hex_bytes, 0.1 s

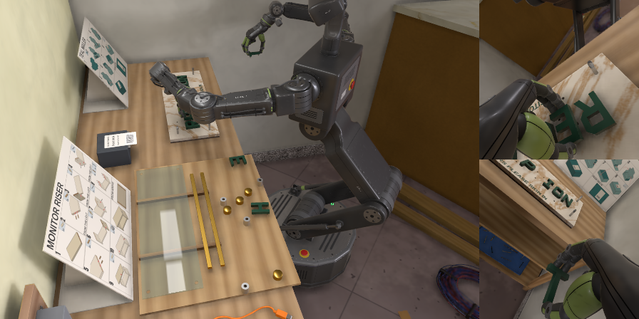R 83 874 1849, 0 100 0, -97 0 -25, 52, tips 15 13 124, 24 79 126, 7 80 125, -10 43 56, -22 42 51. L -190 938 1390, 0 100 -1, -97 -1 -24, 52, tips 15 -13 124, 23 -79 125, 6 -80 125, -10 -43 56, -22 -42 51. Base. Camera 984, 1 65 76, 100 -1 0

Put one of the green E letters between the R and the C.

8008008008008008009CF8008008008008008008008008008008008008008008008007FE81D8008008009CF800800800800800800800800800800800800800800800800800800
